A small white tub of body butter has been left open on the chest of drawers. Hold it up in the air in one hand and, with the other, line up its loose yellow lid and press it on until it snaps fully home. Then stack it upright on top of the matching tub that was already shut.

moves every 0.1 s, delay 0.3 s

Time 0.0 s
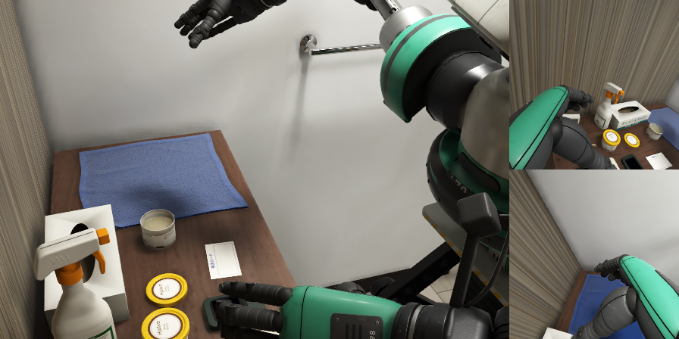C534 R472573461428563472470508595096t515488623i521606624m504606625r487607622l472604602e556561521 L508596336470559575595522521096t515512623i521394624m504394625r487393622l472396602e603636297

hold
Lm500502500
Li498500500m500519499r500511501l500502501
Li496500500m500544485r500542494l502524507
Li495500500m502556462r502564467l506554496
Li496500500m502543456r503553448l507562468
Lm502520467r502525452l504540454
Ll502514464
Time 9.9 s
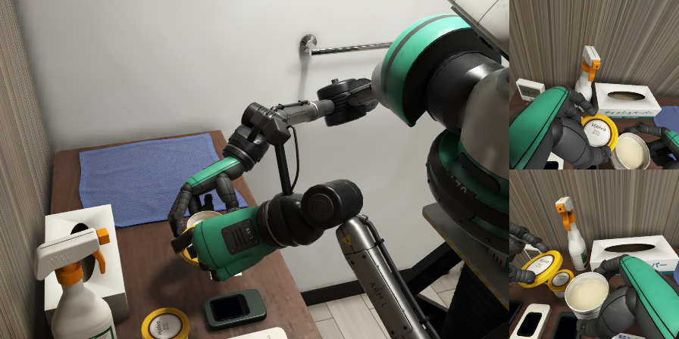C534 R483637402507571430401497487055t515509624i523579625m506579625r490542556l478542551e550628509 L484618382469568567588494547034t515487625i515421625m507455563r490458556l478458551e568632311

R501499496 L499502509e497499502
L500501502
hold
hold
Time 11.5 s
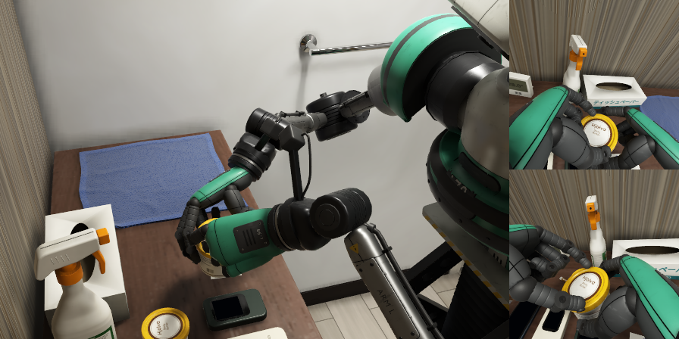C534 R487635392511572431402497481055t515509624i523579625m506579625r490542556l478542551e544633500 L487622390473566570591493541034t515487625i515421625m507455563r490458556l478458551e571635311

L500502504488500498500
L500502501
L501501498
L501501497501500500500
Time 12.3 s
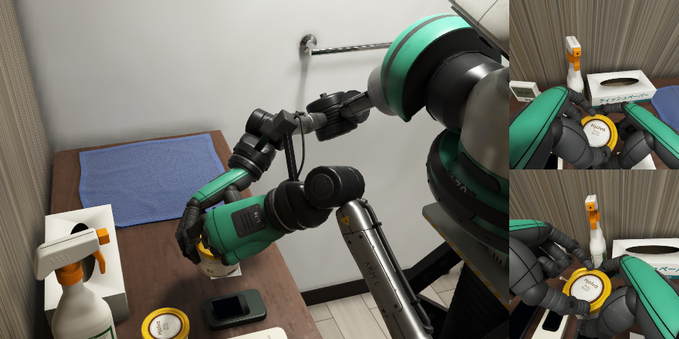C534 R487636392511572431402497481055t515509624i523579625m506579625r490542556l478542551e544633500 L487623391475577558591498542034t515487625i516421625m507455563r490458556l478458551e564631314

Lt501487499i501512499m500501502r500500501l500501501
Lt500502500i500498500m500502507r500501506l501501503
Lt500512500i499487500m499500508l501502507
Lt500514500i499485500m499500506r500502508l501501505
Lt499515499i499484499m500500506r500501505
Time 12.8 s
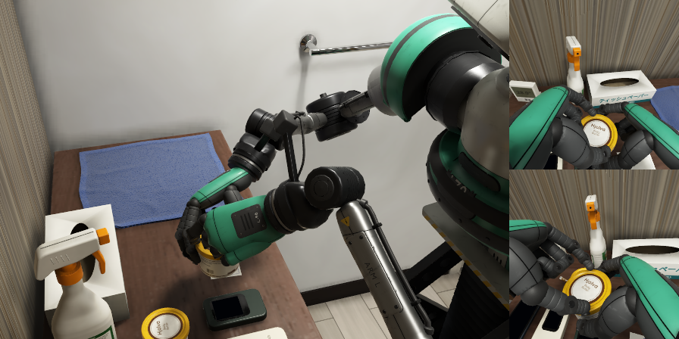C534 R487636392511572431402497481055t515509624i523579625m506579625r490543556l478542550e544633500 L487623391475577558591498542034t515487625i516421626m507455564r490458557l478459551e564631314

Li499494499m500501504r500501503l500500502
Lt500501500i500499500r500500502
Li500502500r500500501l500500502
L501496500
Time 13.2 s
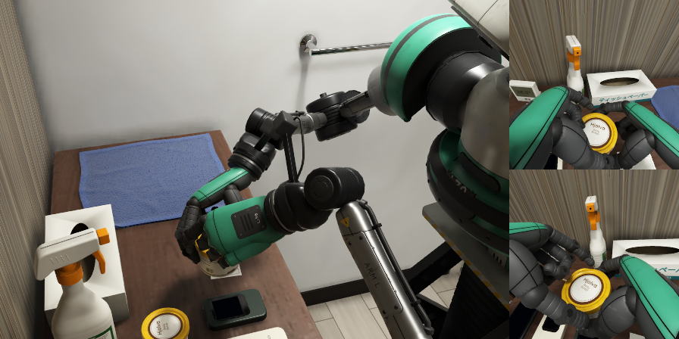C534 R487635392511572431402497481055t516509624i523579625m506579625r490543556l478542550e544633500 L487624391475577558591498542055t515501624i515405625m506456573r490460565l479460557e564631314

L501491499l500501501
L500488499t500499500
L500488499
L500492499
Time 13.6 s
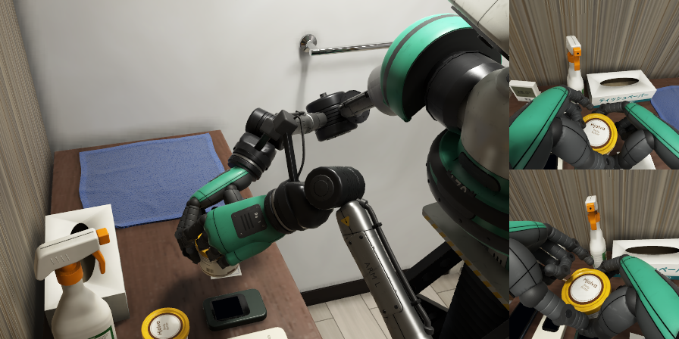C534 R487635392511572431402497481055t516509624i523579625m506579625r490543556l478542550e544633500 L487623391475577559591497542054t515501625i515407625m506457574r490460566l478460559e564631314

hold
hold
hold
Rt503538491i499482497m500481494r500500501l501500501 L500500500495498497500t500495500i500507500
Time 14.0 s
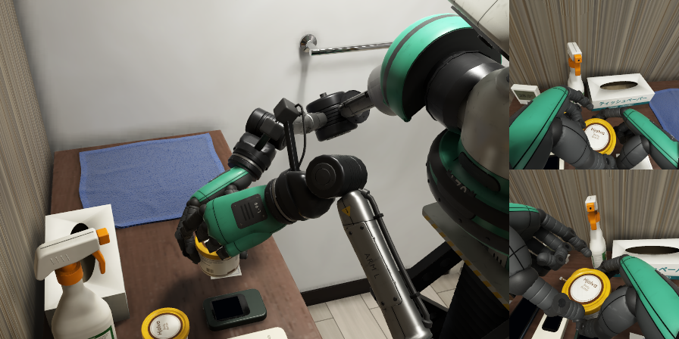C534 R487635392511572431402497481055t516509624i523579625m506579625r490543556l478542550e544633500 L487619390475577559591498542053t515500625i515407625m506457574r490460566l478461559e562630314

Rt505556480i498472493m499472489 L500500501490497495500t500490500i500512500e482486507
Rt505558478i498471493m499471489 L500500503488496494500t500489500i500513500
Rt506559477i497469492m499469488r500500499 L500501502488495494500t500490500i500512500
Rt506558476 L500500502488495493500t500490500i500505500
L500500502487496493500t500498500i500501500
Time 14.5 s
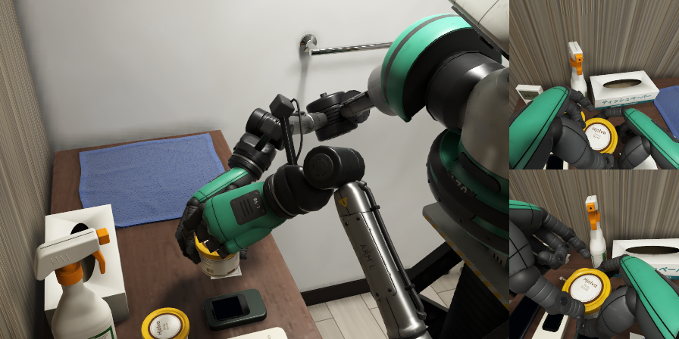C534 R487635392511572431402497481054t516510624i524578625m507579625r490543557l478542551e544633500 L487619390477582553590497544046t515496625i515413625m506457574r490460566l478461559e559627315

L500500502487496493500t500488498i501514498m500500499r500500499l501500499e481477511
L500500502488495494500t500501500i500502500m500499500r499500500l501500500e482471507
L500500502488495494500t500497500i500504500m500499500r499500500e483469507
L500501502489496494500t500502501i500495501m500500501r500500501e485472508
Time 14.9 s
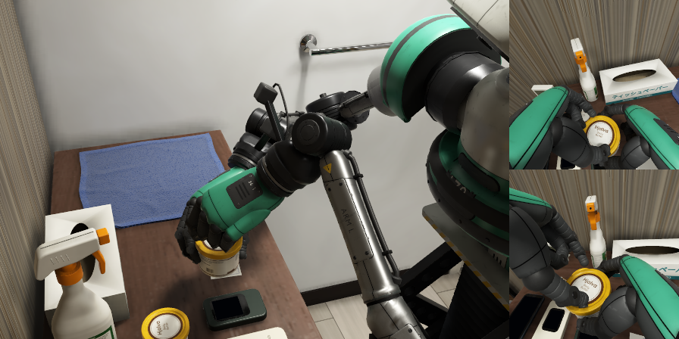C534 R487635392511572431402497481053t515510625i524578625m508579625r490543556l478542551e543633500 L487620391482591537586497550030t515484625i515422625m506457574r490460566l478461559e551621321

L500504502492498496500e491481504
L499506501497499498500i500498500e497490499
R500497500 L500507500e500494496
R501497500 L500506499e501496495
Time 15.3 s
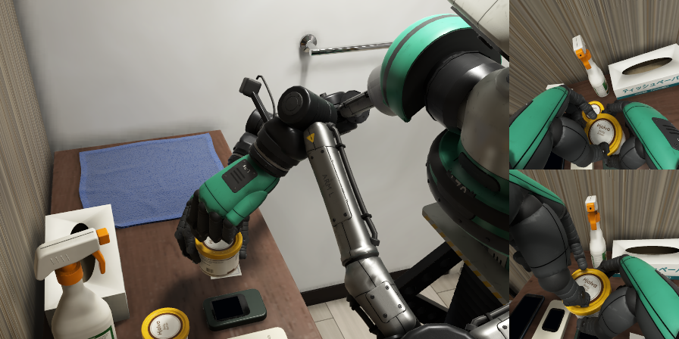C534 R487635392511572431402497481053t515510624i524578625m508579625r490543556l478542551e544633500 L487621391489597520583498556025t515482625i515427625m506456574r490460566l479461559e544609324

R501494500 L501506500e500496495
R500491500 L500507500t499499499e500496496
R500490500t510558476m497468487 L500509501e501496496
R500488499 L501511501i499498501e501496496
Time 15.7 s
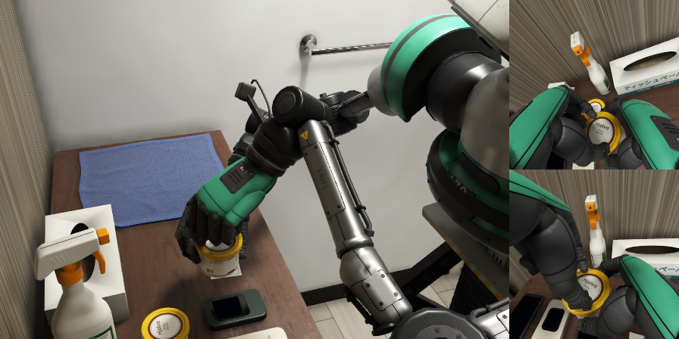C534 R487636392511572432402497481053t513510624i524578626m508579625r490543556l478542551e543633500 L487623391490598517582498557026t516482625i515426625m506457575r490460567l479461559e543606323

R501488500t510558476i497469491m498468488 L502513500t498497500e501497496
R501488500 L501514500t499494500i500503500m500500499r500500499e501499496
L501514500t500486498i501511498m500500497r500500497l500500498e501501498
Lt500481497i502515497
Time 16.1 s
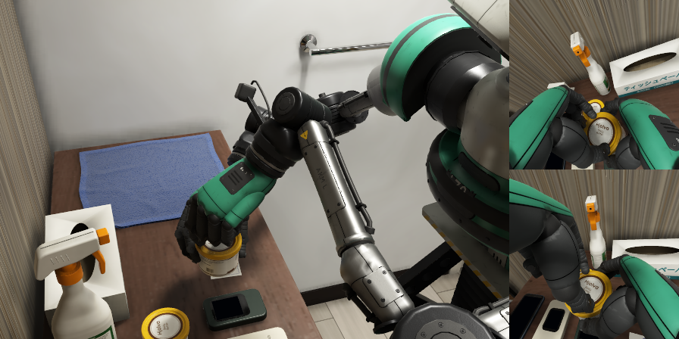C534 R487635392511572432402498481053t510510624i523578626m505579625r490543556l478542551e543632500 L487623391489598517582499557027t516483624i515426625m506457575r490460567l479461559e543603322

Lt500483497i502513498m500500497r500500497l501500497
Rt514558477 Lt500489498i501509499m500500497r500500497l501499497
Lt500498500i501504500m500500497r500500497
Lt500503501i500502500m500500497r500500497l500500498
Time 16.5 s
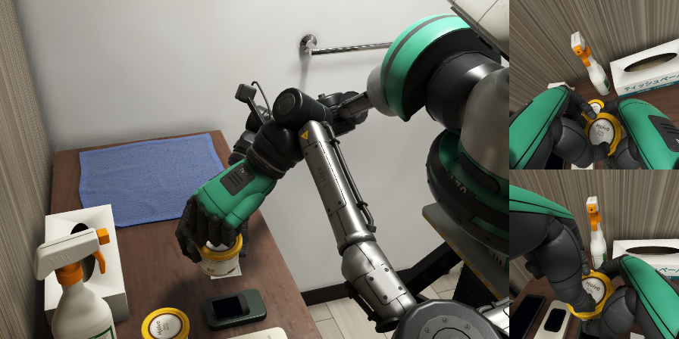C534 R487634392511572432402498481053t506510624i522577626m502579626r490543556l478542551e542633500 L487623391489598518582499557022t516479624i515428624m506456572r490460564l479461558e543601321

Lt499505502i500500501m500500497r500500497l500500498
Lt499507502i500498501r500499498l500499499
R499494501 L503509502r500498500l500499500
R499497501 L503506502t499508501i500497501m500500502l500500502e500496499
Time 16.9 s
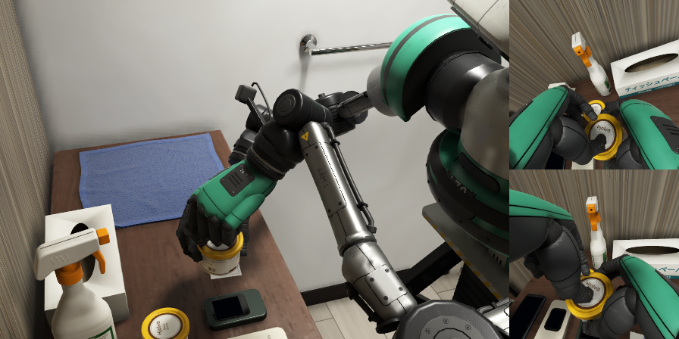C534 R487634392512572432402498481053t505510623i522577626m502579626r490543556l478542551e542633500 L486623391488598517582500558012t516471622i516431624m506456569r490460561l479460555e543601320

R499501501 L502503502m500500503r500500502e499491498
R499504502 L502499500t499507501i499498501m500500503r500500502l500501502e499488497
R500504502 L503495493m500500502r500501502e502487491
R499504501 L503490484501500500500t500504501i499497501m500500505r499500502l500500502e506484482
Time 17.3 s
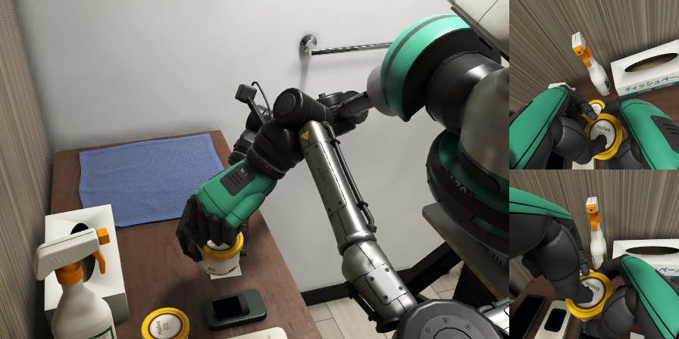C534 R487634392511572431402498481053t506510624i522577626m502579626r490543556l478542551e543633500 L487623391489598517582499557015t516473623i516429624m506456567r490459560l479460554e543600320

R496504499501503500500 L505485469504498503500e515490469
R494504498500504500500 L507486466506497505500i500498500m500500502r500500502l500500502e520498465
L505491478m500500501r500500502
Rt509559477 Lr500500502l500500502
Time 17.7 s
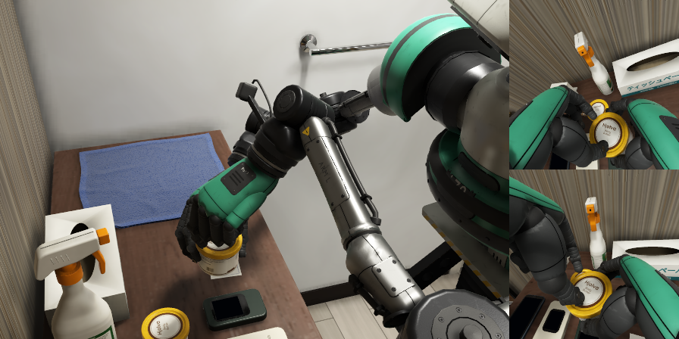C534 R487635392511571431402496481053t509510624i523577626m503578626r490543556l478542551e544633500 L487621388490598517582499557023t515480624i515427625m506457571r490459562l478461556e544594316

L500499502500500500500r500500502l501500501
Ll501500501
L500500500
hold
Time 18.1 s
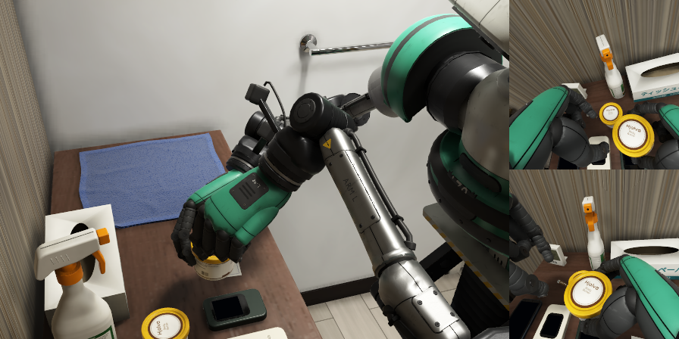C534 R485636391508571431401496485053t509510624i523577626m503578626r490543556l478542551e544634499 L489617379485596522581499559026t515482624i515425625m506457574r490459565l478461559e549593307

R500499500500501500500 L501499497
R497500501499503500500 L502497490502499502500
R495502501498506499500 L504496479504497504500
R493503501498510499500 L506494465508495507500
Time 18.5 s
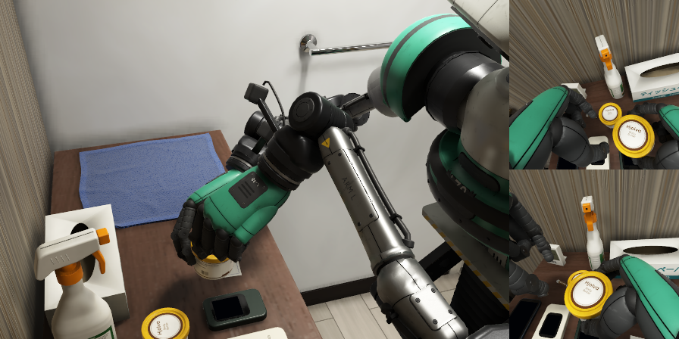C534 R485636391508571431401496485053t508510624i523577626m503578626r490543556l478542551e544634499 L489617379485596522580499559026t515482624i515425625m506457574r490459566l479461559e549594307

R492503501497514499500 L508493455511493510500
R491503501496516499500 L509493452513492511500e550507458
R491504502496517498500 L509493452513492511500
R490505502497516498500 L509492452512493511500
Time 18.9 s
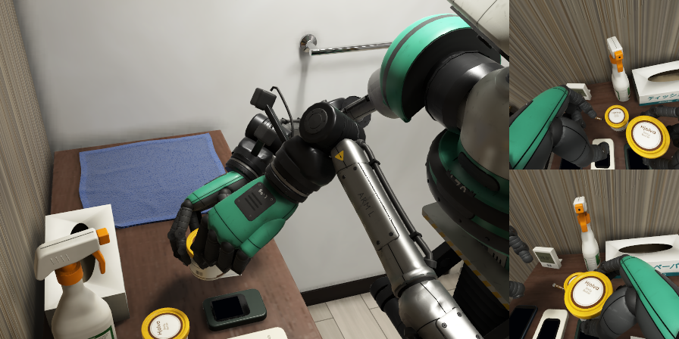C534 R483637392503570429400497493053t508510624i523577626m503578626r490543556l478542551e545636497 L490616372478594527578500562026t515482624i515425625m506457574r490459566l479461560e556595300

R488505502497514499500 L508493454510494509500
R487505502 L506494464506496505500
R488505502500503500500 L504495476502498502500
R492502502t509559477i498471491 L501497489
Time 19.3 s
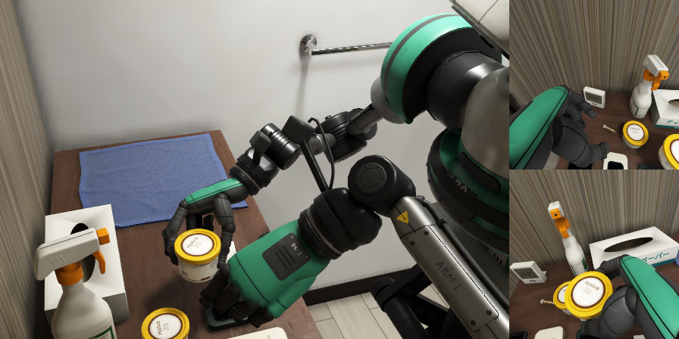C534 R478639392488566426401500516053t508510624i523577626m503578626r490543556l478542551e548642491 L493612352460583540571500570026t515482624i515425625m506457574r490459566l479461560e578598284

R497500501
hold
hold
hold
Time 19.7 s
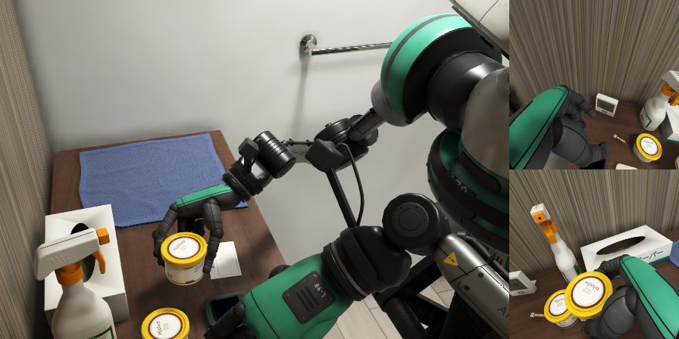C534 R473641393483566426403500523053t508510624i524577626m503579626r490543556l478542551e548644489 L495610341455579542568500573026t515482624i515425625m506457574r490459566l479461560e591597279

hold
hold
R501499500t514559477
hold
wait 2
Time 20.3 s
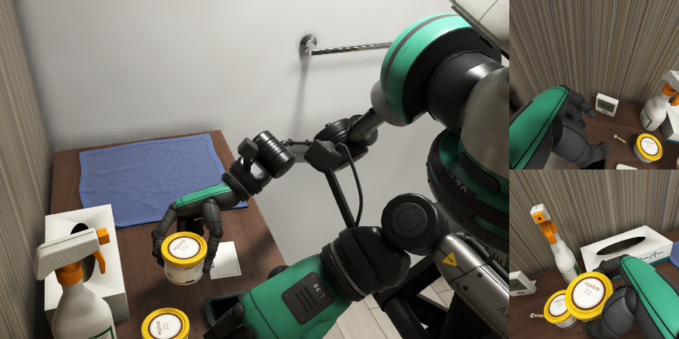C534 R473641393483566426403500523052t505510623i525576625m504579626r490543556l478542551e548644489 L495610341455579542568500573026t515482624i515425625m506457574r490459566l479461560e591597279

R499499494499500499500 Lt500504500i500496500
R496499486 Lt500509500i500491500
R493499473500500498500 Lt500515500i500486500
R491499464500500498500 Lt500517500i500483500
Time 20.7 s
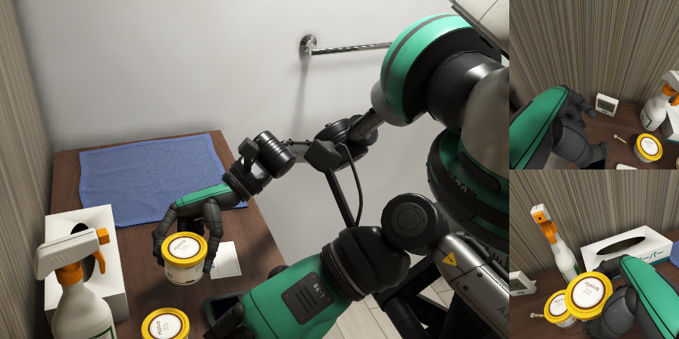C534 R473640393483566427403500523053t506510624i525576625m504579626r490543556l478542551e548644489 L495610341455579542568500573026t515482624i515425625m506457574r490459566l479461560e591597279

R490501459499500498500e480504462 Lt500513500
R490504461499500498500e483502466
R493509473t514559477
R497513487
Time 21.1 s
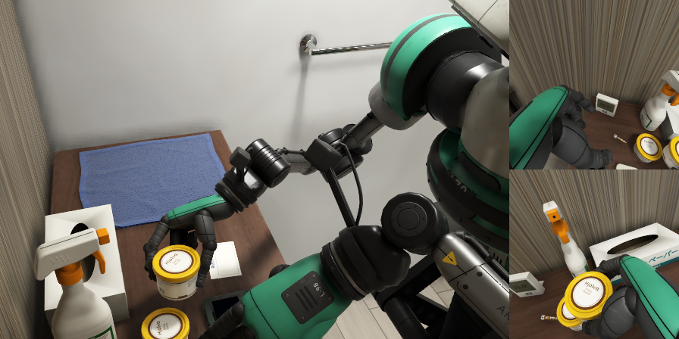C534 R471640383484565426403503523053t506510624i525576625m504579626r490543556l478542551e543646478 L495610341455579542568500573046t515495625i515411626m506457574r490459566l479461560e591597279

R500513497
R501509500
R500505501
hold
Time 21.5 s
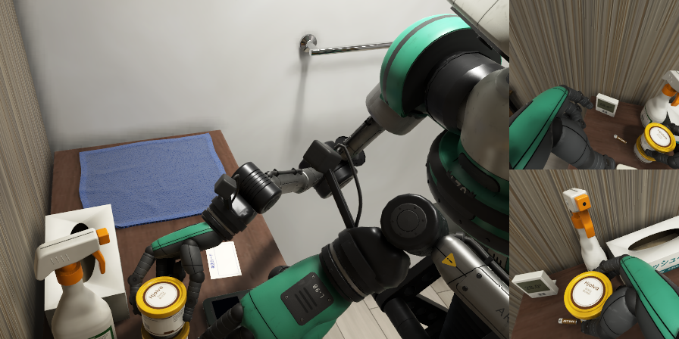C534 R468644371486565426403505523053t508510624i525576625m504578626r490543556l478542551e539647469 L495610341455579542568500573057t515503625i515404625m506457574r490459566l479461560e590597279

hold
hold
hold
hold
